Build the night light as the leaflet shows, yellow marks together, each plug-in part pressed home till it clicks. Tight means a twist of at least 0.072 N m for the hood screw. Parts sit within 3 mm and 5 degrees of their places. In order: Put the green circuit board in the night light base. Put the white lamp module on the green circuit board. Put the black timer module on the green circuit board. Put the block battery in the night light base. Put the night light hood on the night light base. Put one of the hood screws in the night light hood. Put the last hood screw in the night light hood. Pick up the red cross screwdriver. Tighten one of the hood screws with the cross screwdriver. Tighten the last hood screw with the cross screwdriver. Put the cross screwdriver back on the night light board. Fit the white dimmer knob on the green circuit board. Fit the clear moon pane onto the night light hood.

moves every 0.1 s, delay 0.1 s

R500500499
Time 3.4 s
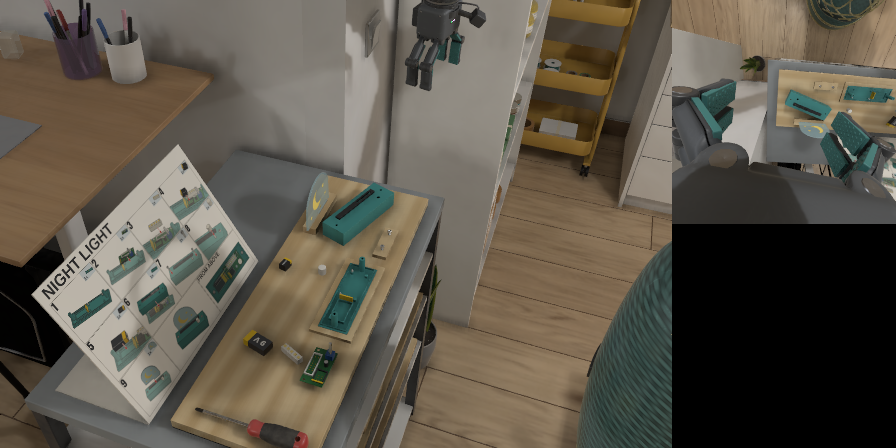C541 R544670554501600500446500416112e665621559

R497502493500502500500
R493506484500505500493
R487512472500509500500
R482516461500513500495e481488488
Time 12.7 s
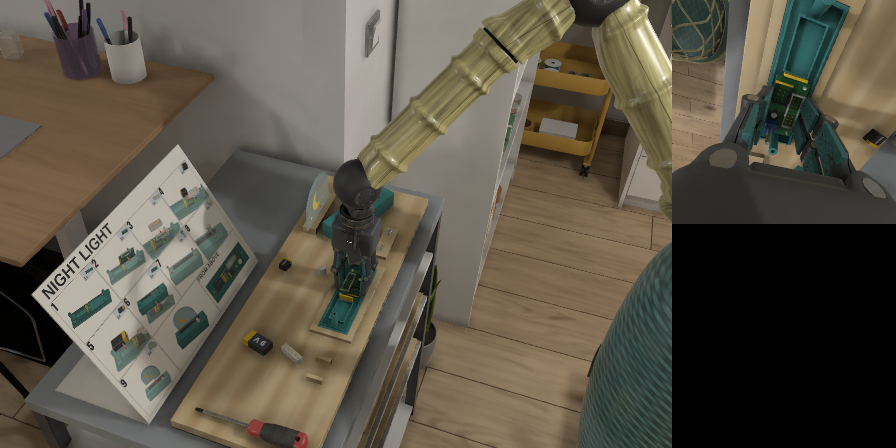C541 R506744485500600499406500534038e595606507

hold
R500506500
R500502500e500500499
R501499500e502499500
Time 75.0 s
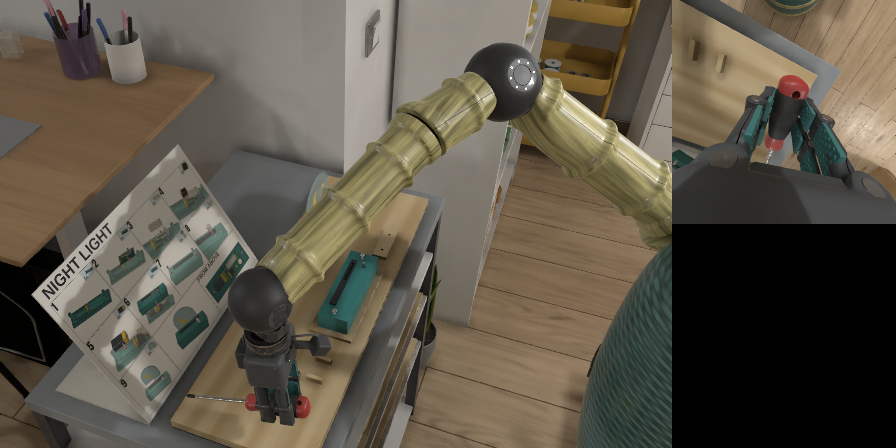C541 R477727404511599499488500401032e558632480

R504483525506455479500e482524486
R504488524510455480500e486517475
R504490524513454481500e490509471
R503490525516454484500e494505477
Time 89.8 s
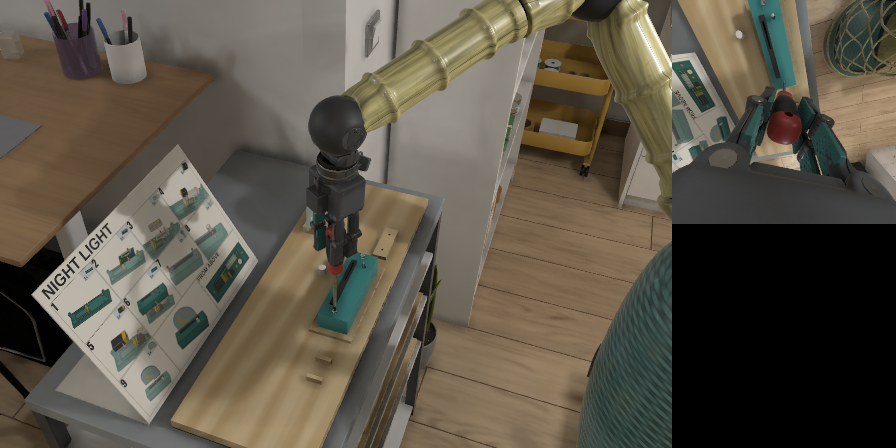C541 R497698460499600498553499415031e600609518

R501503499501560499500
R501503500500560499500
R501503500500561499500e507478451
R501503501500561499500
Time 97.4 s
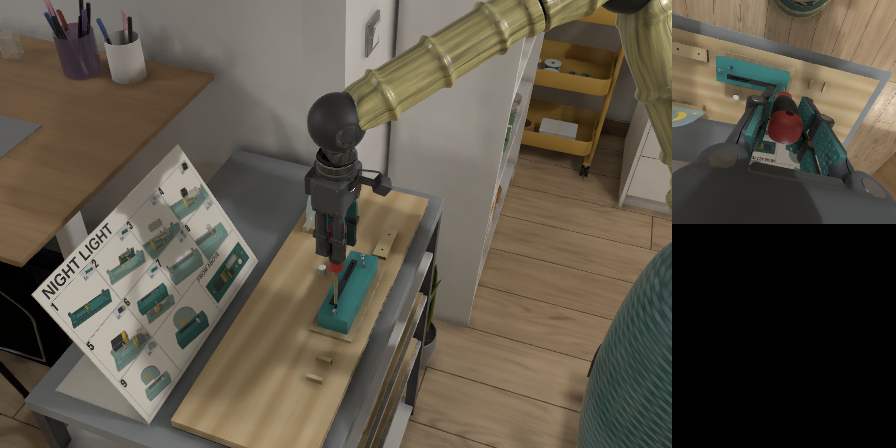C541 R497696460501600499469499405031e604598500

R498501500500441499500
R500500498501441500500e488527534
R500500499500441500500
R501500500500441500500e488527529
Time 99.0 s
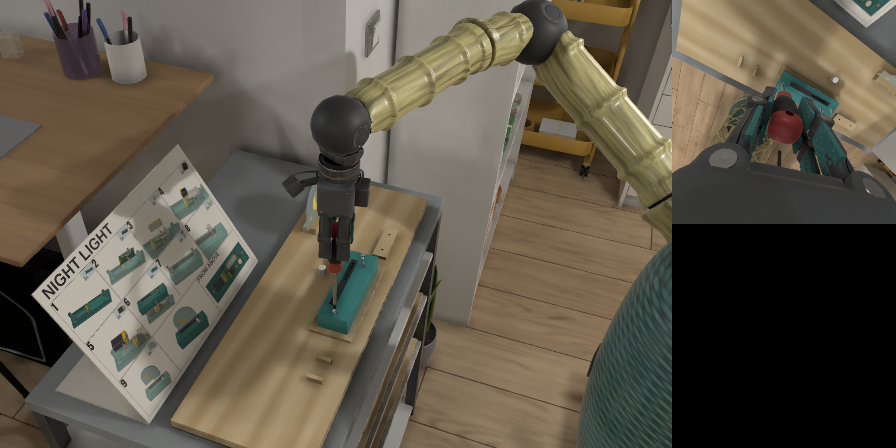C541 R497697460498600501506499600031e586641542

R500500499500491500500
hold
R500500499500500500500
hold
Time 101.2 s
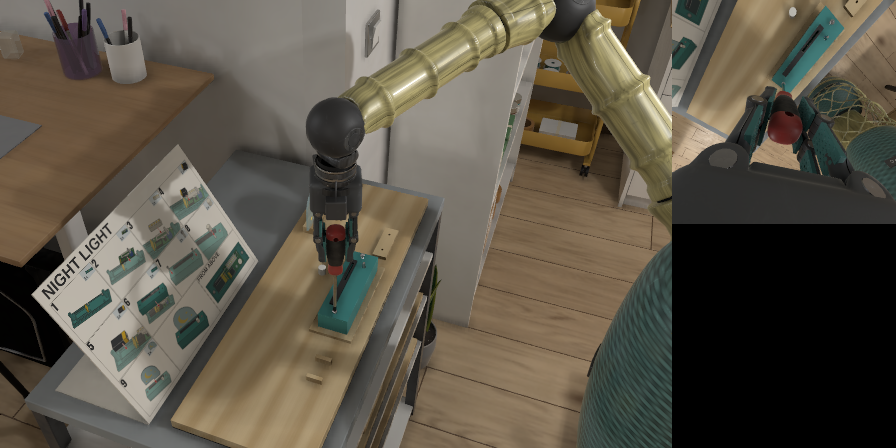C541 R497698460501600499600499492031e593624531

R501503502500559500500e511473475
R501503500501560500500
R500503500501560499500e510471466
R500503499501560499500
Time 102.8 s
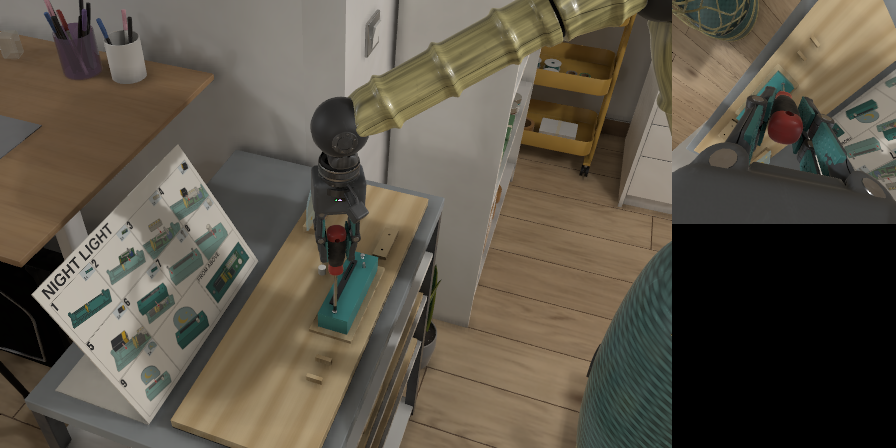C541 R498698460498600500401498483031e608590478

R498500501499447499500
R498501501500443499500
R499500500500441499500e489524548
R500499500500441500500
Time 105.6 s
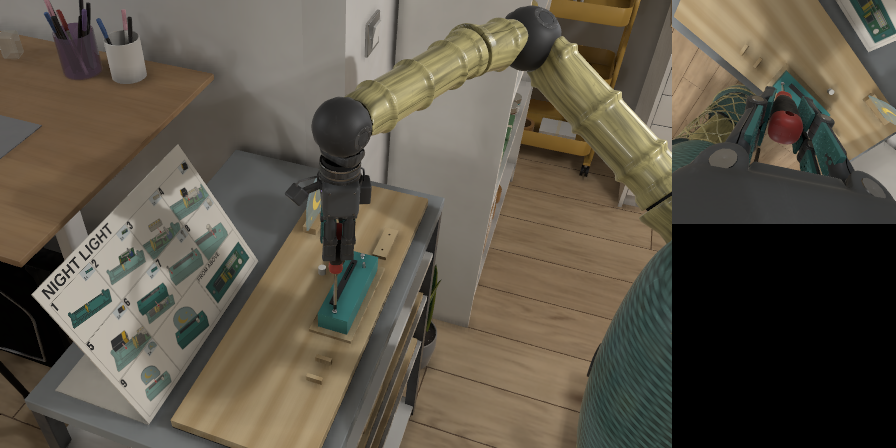C541 R498697460498600502489498599031e585645544

R500500499
hold
R500499499
hold
hold
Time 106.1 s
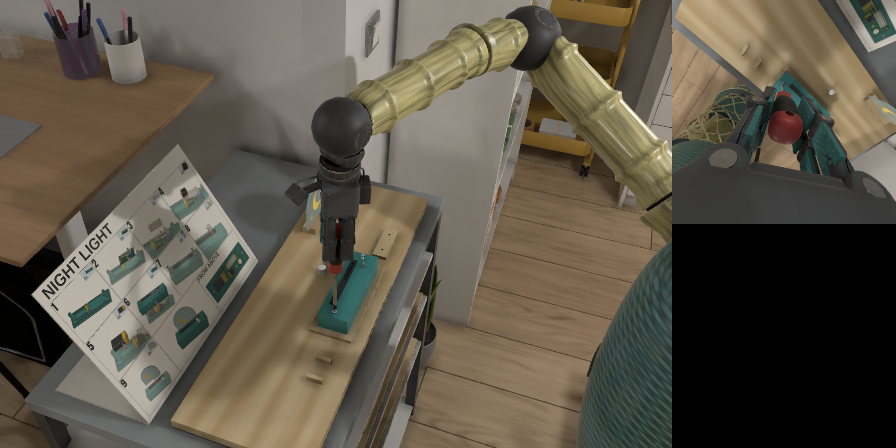C541 R498697460498600502490498599031e585645544

hold
R500504499
R500508499500503500500
R499506500499520499500e500497498
R500503500498539499500e503489494
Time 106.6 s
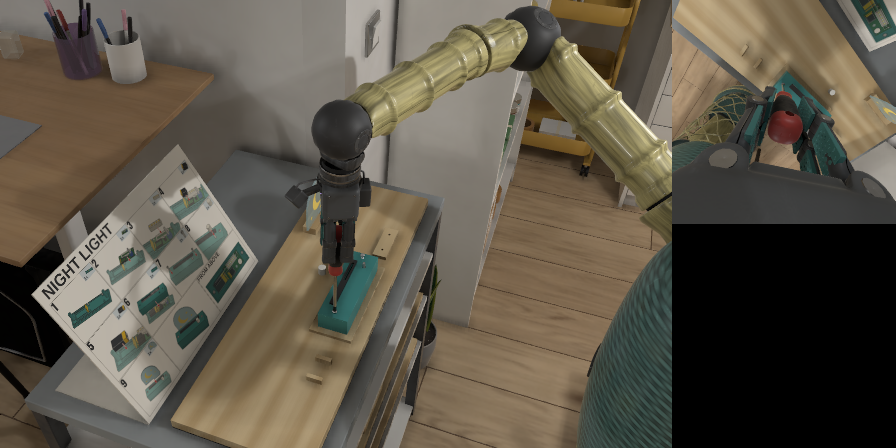C541 R498698459498600502491498600031e585645543

R500503500498549499500
R499503499499553499500e507480490
R499503499499554499500
R500503499499554500500e508478488
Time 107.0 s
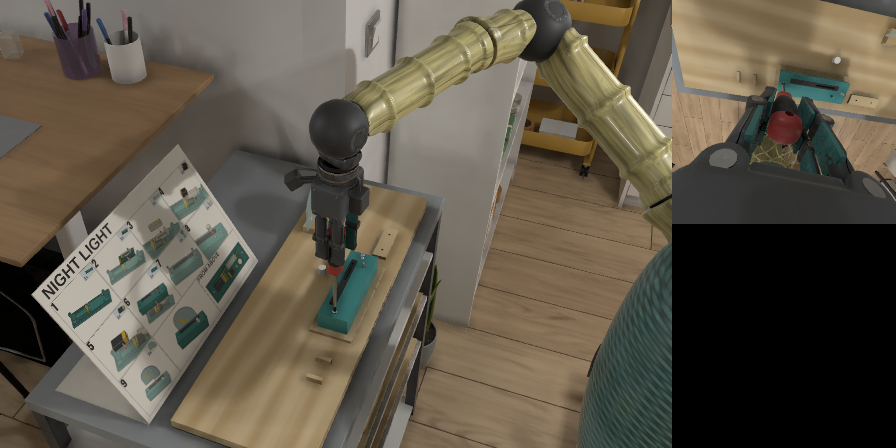C541 R497698460500600501555500583031e587638540

R499503499500555500500e509478488
R499503499500557500500
R499503500500557500500e510475484
R501503500500557501500
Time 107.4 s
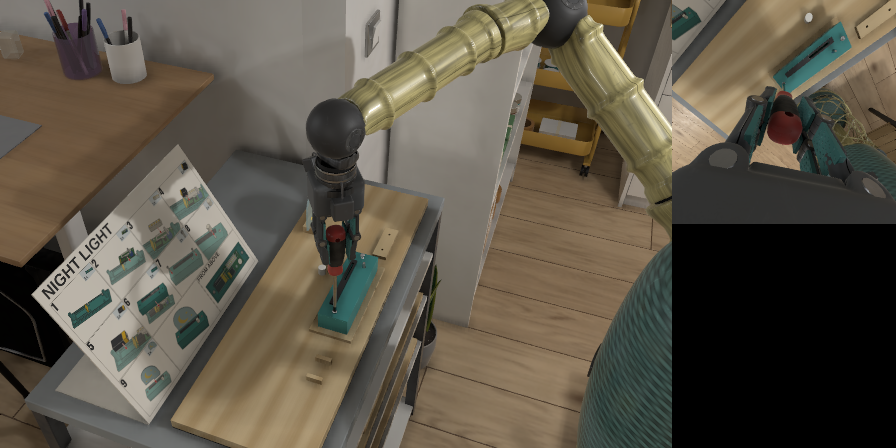C541 R497698460501600500599499516031e591628534

R502503501500557501500e511474480
R501503501500557500500
R500503500500558499500e510473473
R500503500500559499500
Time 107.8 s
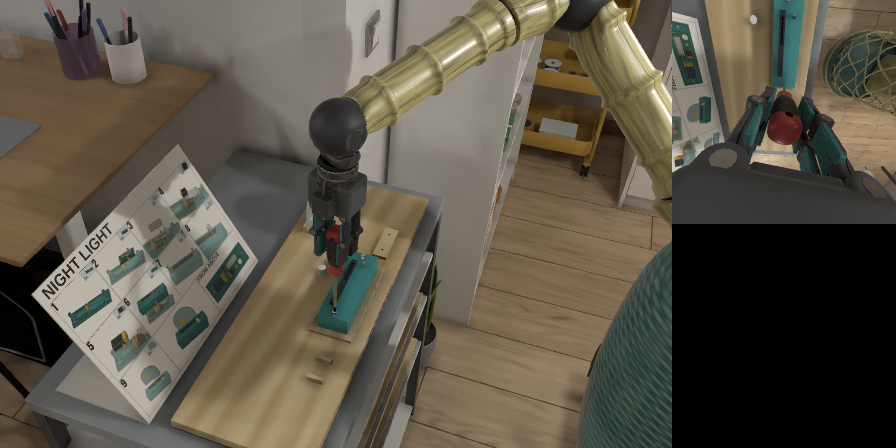C541 R497699460499600499577500437031e596617526

R501503500500559499500e510472465
R501503500500560499500e510473463
R501503499501560499500
R501503498501560499500e508474454
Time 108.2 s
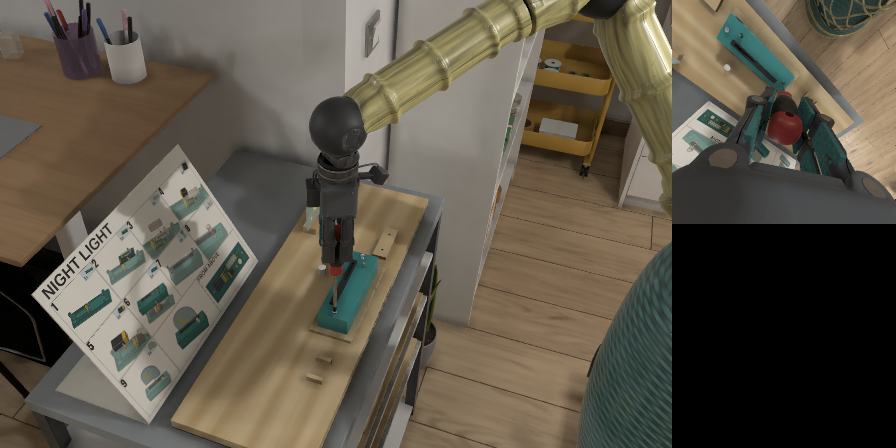C541 R497699460499600498500498400031e601605513

R501503498501560499500
R501503500500560499500
R501503500500558499500e505482449
R501502500500554499500
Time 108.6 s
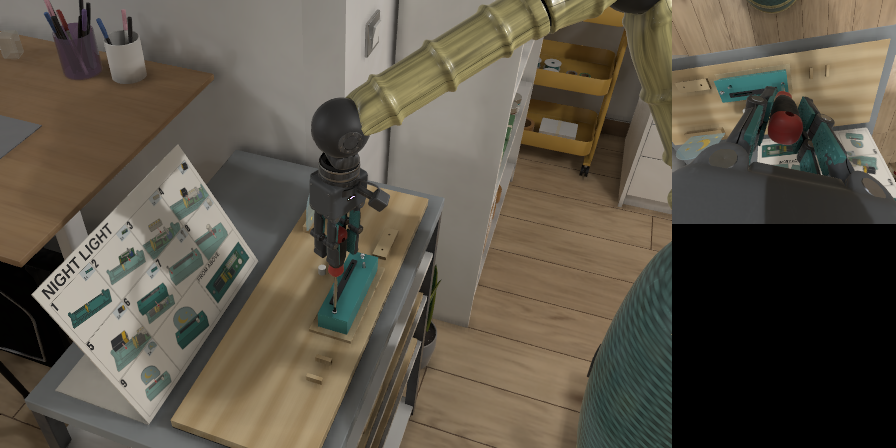C541 R498699460498600499422498437031e606594493

R501501499501542499500
R501497500501518499500
R501494500501494499500
R501494501500473499500e497507530
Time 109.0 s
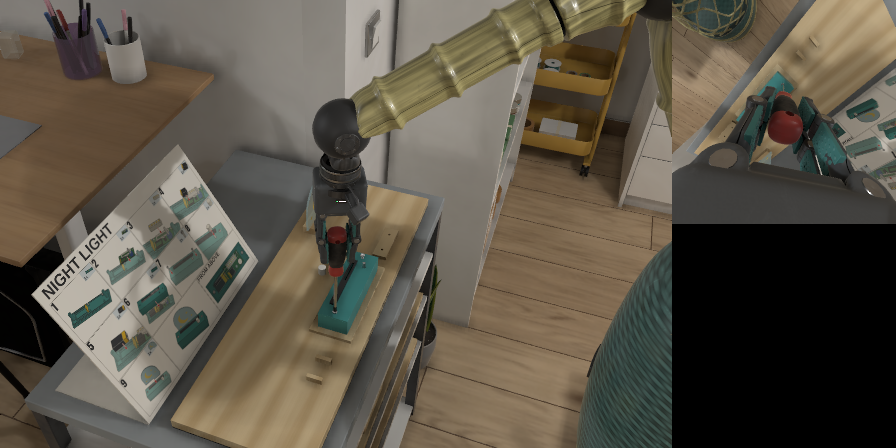C541 R498698460498600500401498489031e608590478

R499497501499458499500
R498499501499448499500
R499500500500443499500e491521550
R500500500500441500500
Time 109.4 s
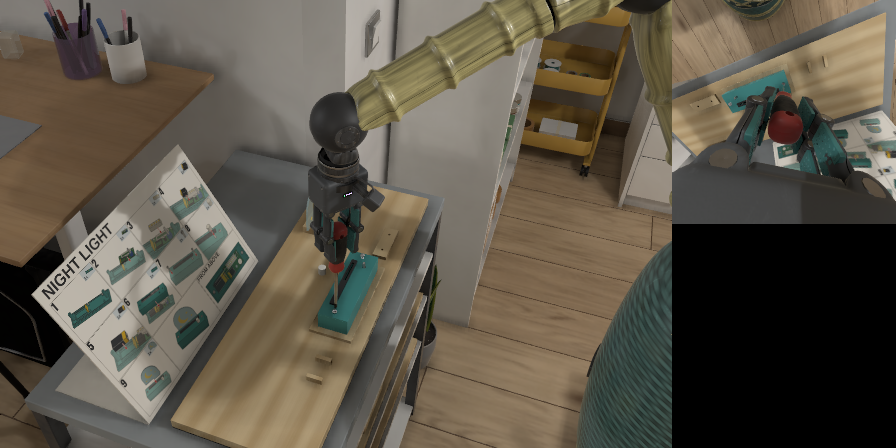C541 R497697460500600498422499437031e606594494

R500500500500441500500
R500501500500441500500e488526540
R500501500500441500500
R498500500500441499500e486528533
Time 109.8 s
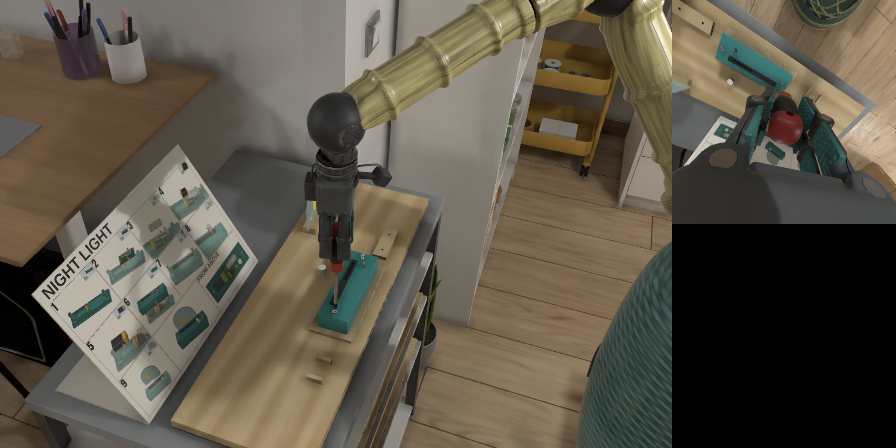C541 R498697460501600499500499400031e601605513

R499500498501441499500e486529529
R500501498501441500500
R501501499500441500500e489527524
R501499500500443500500
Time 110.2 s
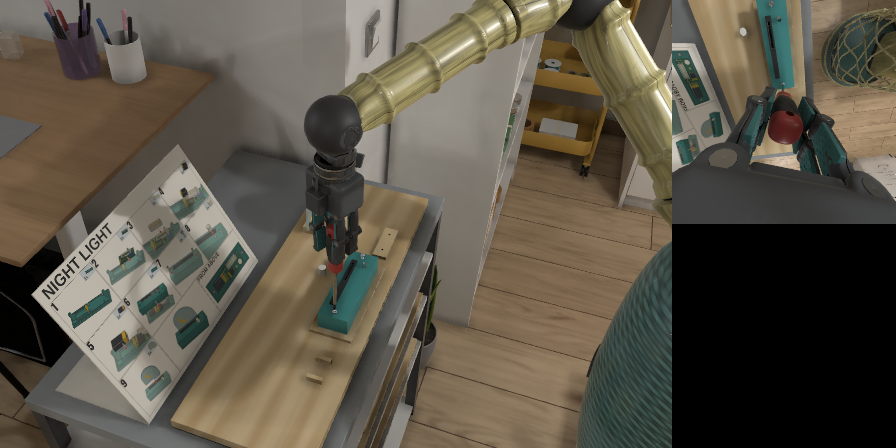C541 R497697460502600501578499437031e595617525

R501500499501444500500e488526519
R499500498501444499500
R499501498501444499500e489526516
R501501500500444500500
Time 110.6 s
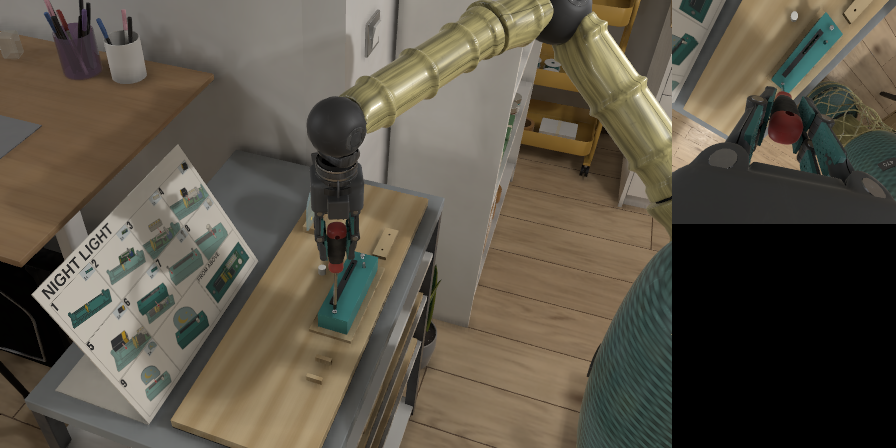C541 R497697460501600502598499518031e591628534

R501501500500445500500e492524514
R500499500500446499500
R500500498501447499500e491523511
R501500498501449500500
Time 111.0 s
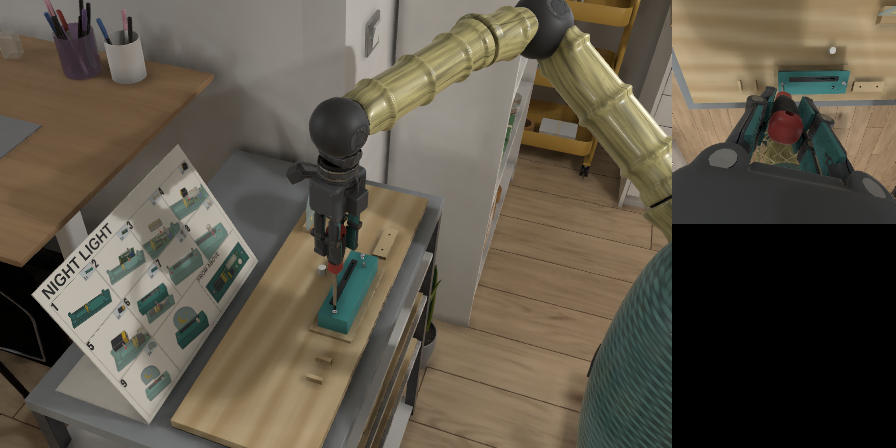C541 R497697460499600502553499585031e587638540

R501501500500453500500e494520509
R501500500500468500500
R501500500500487500500
hold
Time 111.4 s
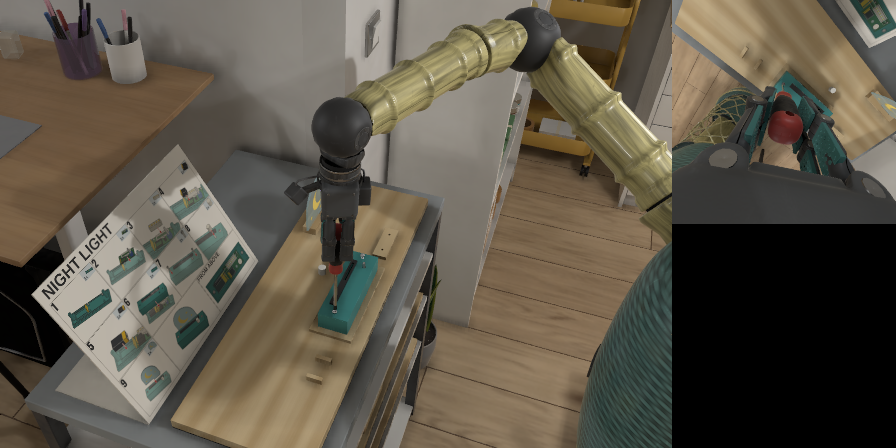C541 R498697460498600501491498600031e585646544

hold
hold
R499500500
hold
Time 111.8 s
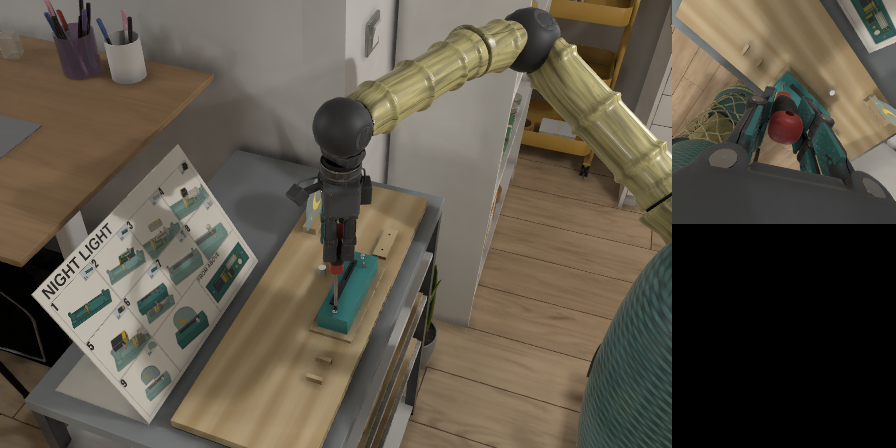C541 R498697459498600501489498599031e585646544

hold
R500500500
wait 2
R499504500
R499507501500503500500
R499506499500520499500e499497498
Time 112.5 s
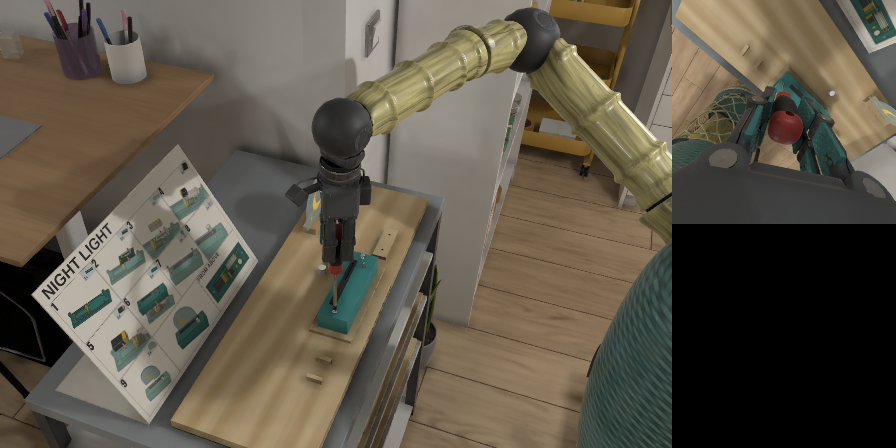C541 R498698460498600501489498599031e585646544

R500503499499539499500e502490495
R499503499499549499500
R499503500498553499500e507481491
R500503499499554500500
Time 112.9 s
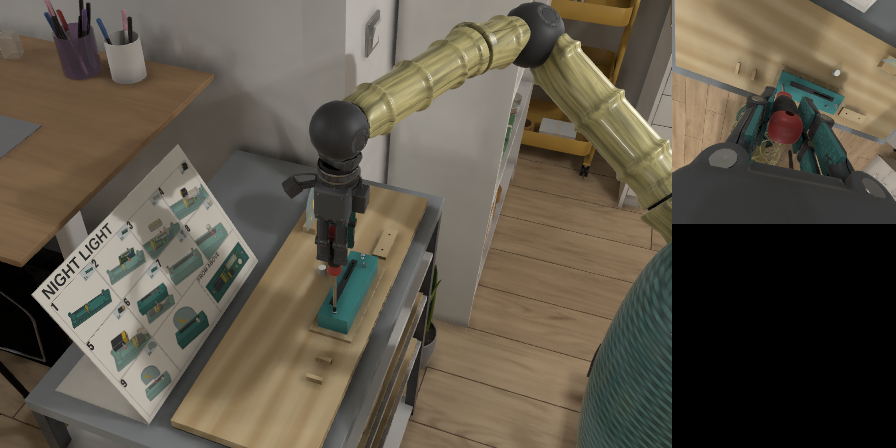C541 R497699460499600502536499593031e586642542

R500503500499555500500e508479489
R499503499500555500500
R499503499500556500500e508478487
R500503500500557501500
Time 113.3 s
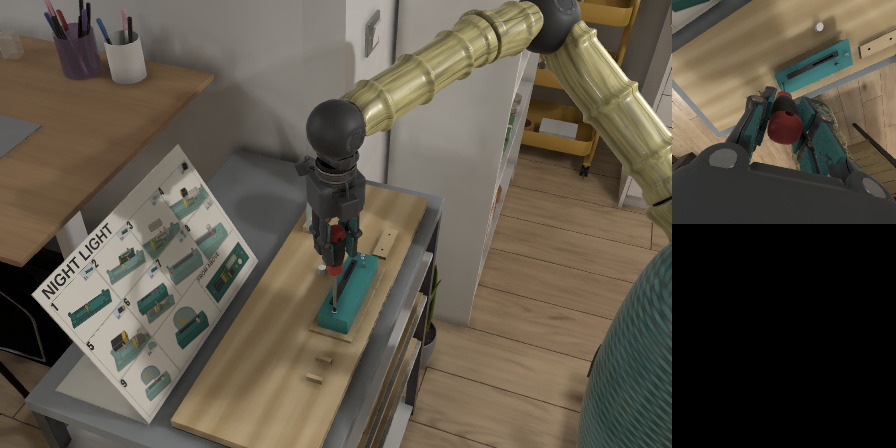C541 R497699460501600501593499538031e589632536

R500503500500557501500e511475484
R499503501500557500500
R500503501500557500500e511473478
R500503501500558500500
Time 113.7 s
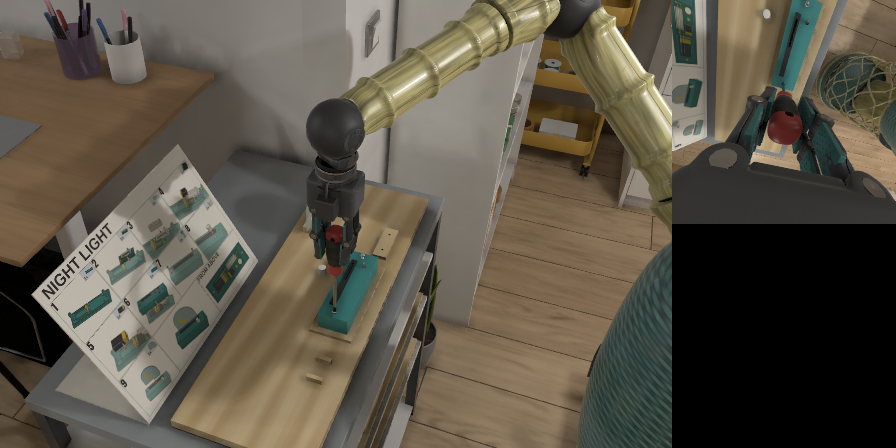C541 R497699460501600499589499455031e594621530

R501503500501559500500e511472472
R501503499501559500500
R501503499501560500500e511471464
R500503499501560499500
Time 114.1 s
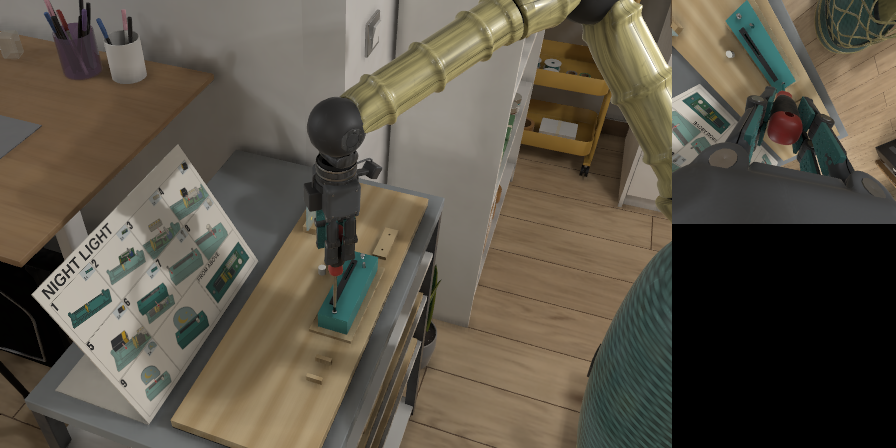C541 R497699460500600498523498403031e599610519

R501503500500560499500
R501503500500560499500e509475455
R501503499501560499500
R501503499501558499500e505480449
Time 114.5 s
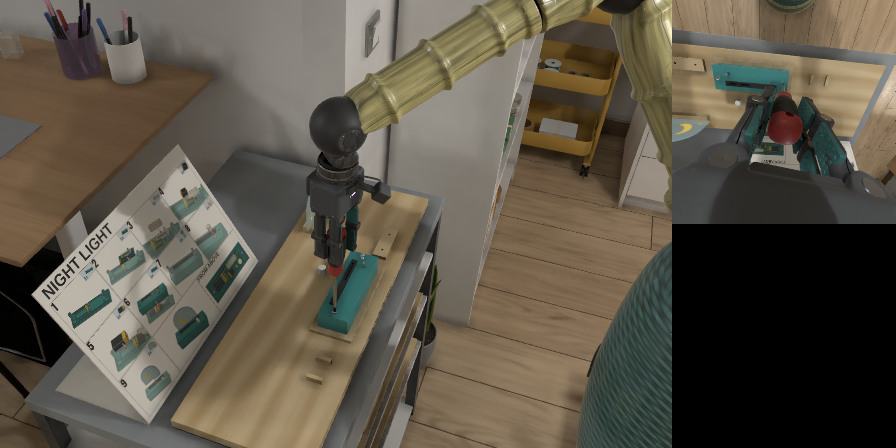C541 R497699460499600498438498421031e604598502

R501503498501554499500
R500501499501542499500
R500498500501518499500
R500495502500493499500
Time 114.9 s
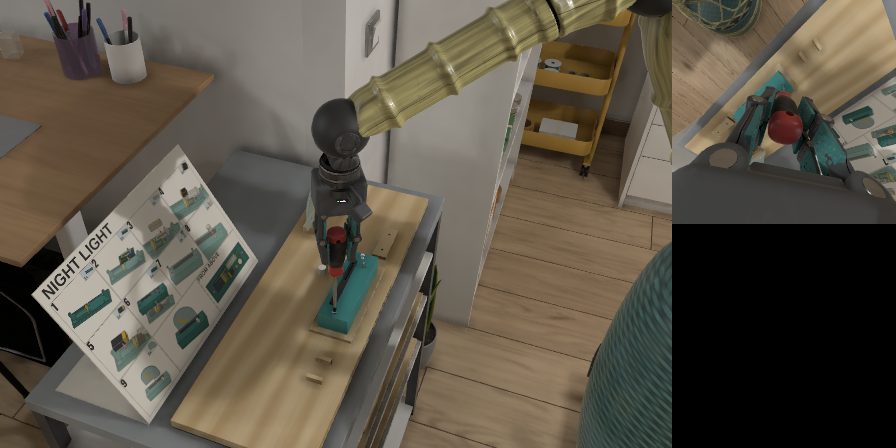C541 R497699460498600499401498486031e607591482

R502494502499473500500e499507530
R501496501499458500500e496514544
R500499501499448500500e492519548
R498500500500443499500e489523548
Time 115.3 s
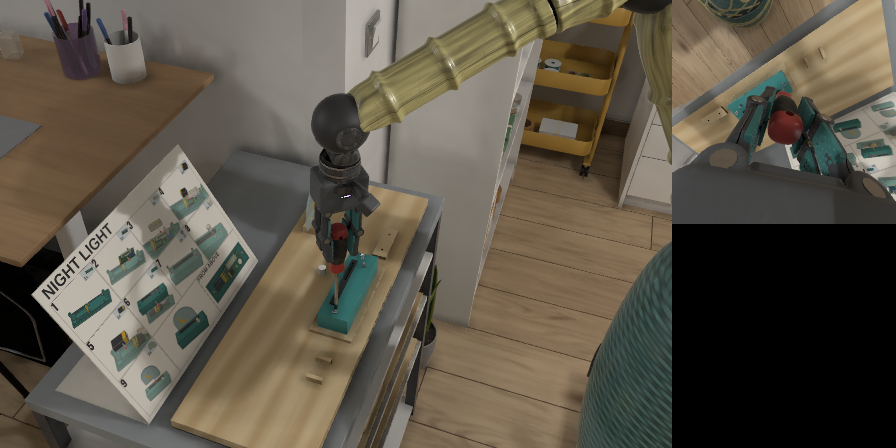C541 R498697460499600498411498454031e606594492

R498500500500441499500
R500500500500441500500e487526541
R500500499500441500500
R500501499501441500500e487527533
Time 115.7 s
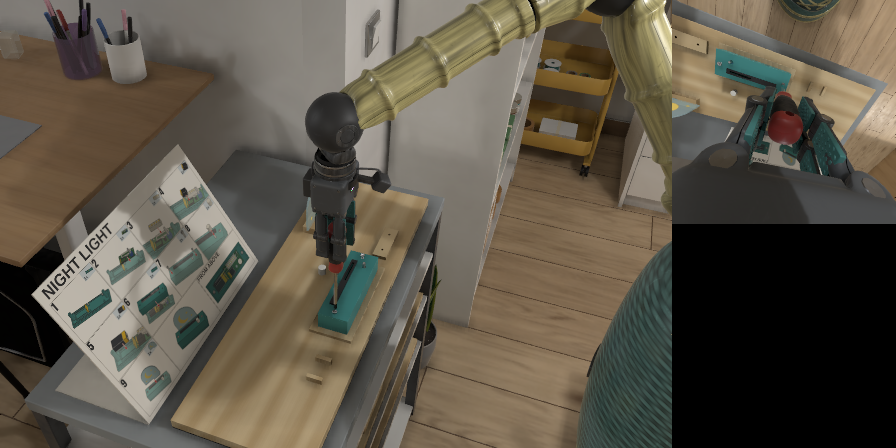C541 R497697460501600498479498402031e601604511

R500501498501441500500
R499501500500441499500e487528528
R499500500500441499500e487529526
R500500500500441500500
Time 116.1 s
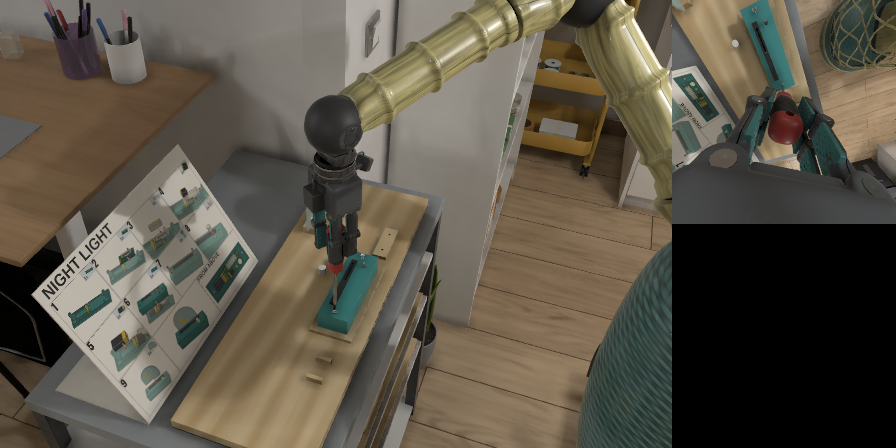C541 R497697460502600500563499422031e596615524

R501500498501442500500e489526520
R501500497501443500500
R499501499500444499500e489525516
R499501500500444499500e490526516
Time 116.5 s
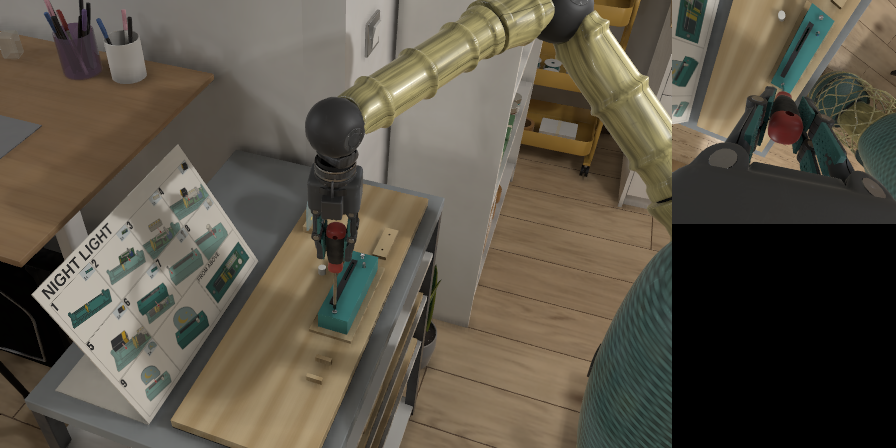C541 R497697460501600502600499498031e591627533

R501500500500445500500
R501500498501446500500e492523513
R501499498501446500500
R500501499501446499500e492523511
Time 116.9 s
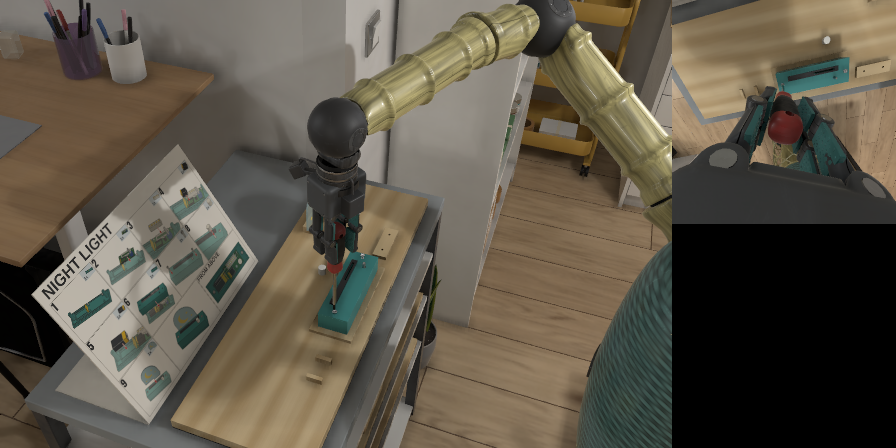C541 R497697460499600503569499573031e587637539

R500501500500449499500
R502501500500453500500e494520509
R501499500500468500500
R500500500500487500500
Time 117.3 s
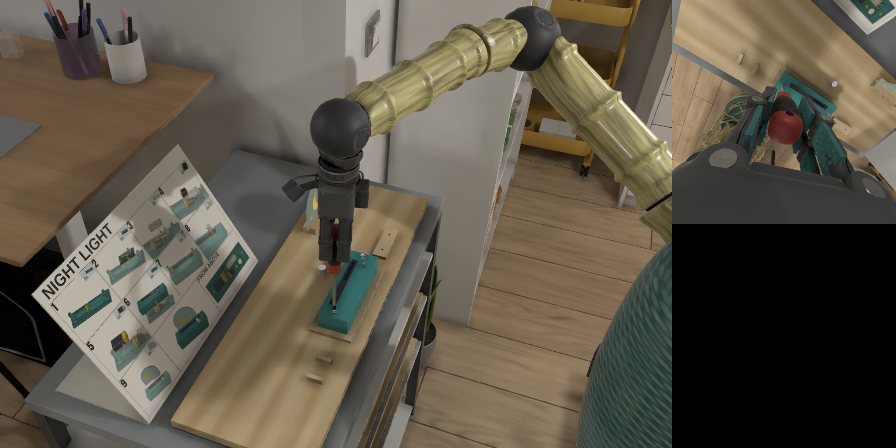C541 R497697460498600502499498600031e584646544

hold
hold
hold
R501503500
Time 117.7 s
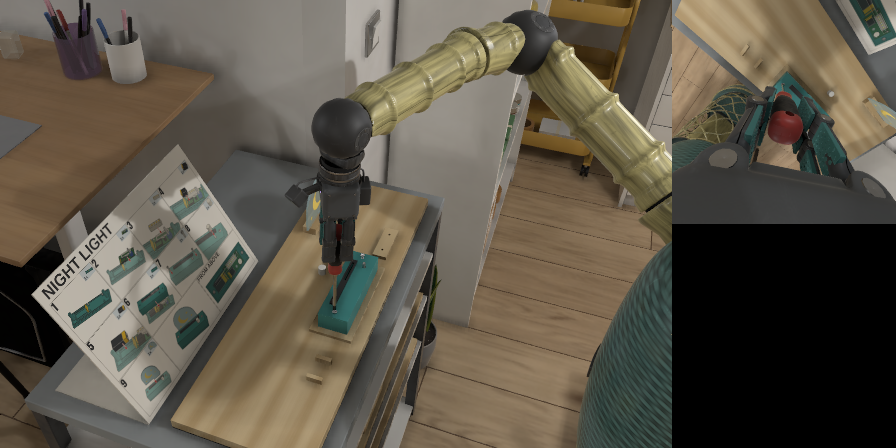C541 R497698460498600501488498599031e584648544

R499507499500502499500
R500506498500515499500e498499497
R500503498499529499500e501493496
R500503500498542499500
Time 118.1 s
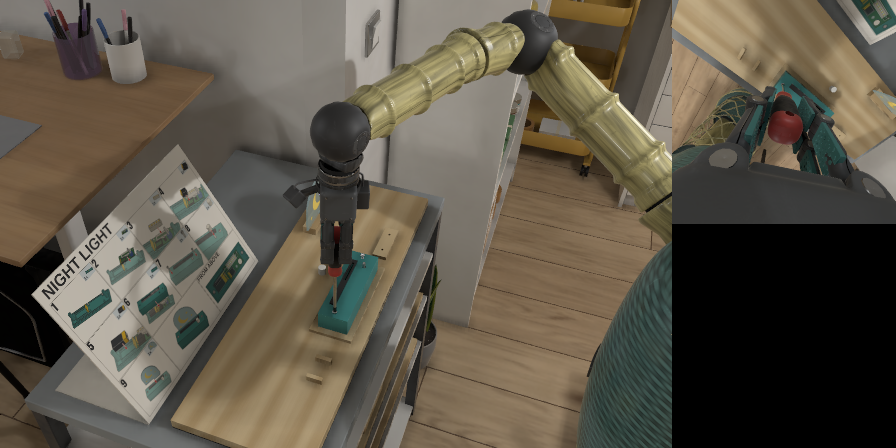C541 R497699459498600502503498600031e584647544

R499503500498550499500e506483493
R499503499499554499500
R500503499499554500500e507480490
R499503500499555500500
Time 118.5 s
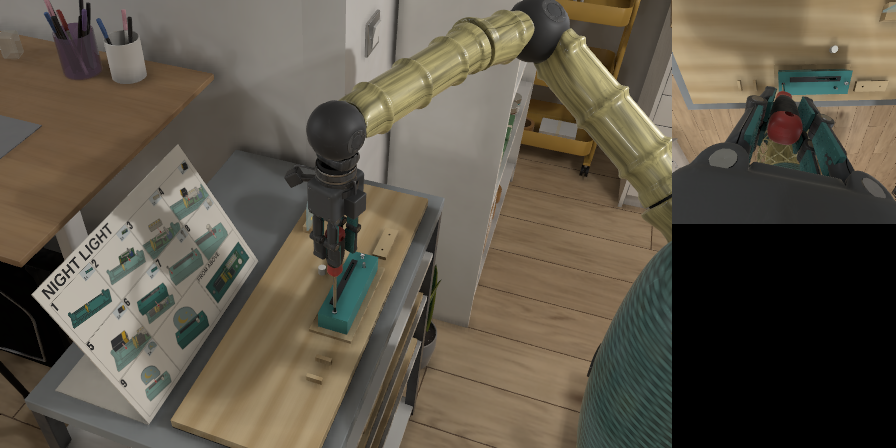C541 R497699460501600501569499572031e586639540

R499503500499556500500e508478488
R499503499500557500500e509477487
R500503500500557500500
R500503501500557500500e511474483
